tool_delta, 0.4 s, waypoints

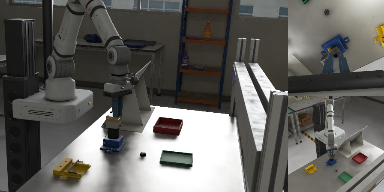R -81 402 1257, 0 100 -1, -63 0 -78, 13. Base. Camera 1349, 1 25 97, 100 -5 0

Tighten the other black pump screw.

R500500500500500478509
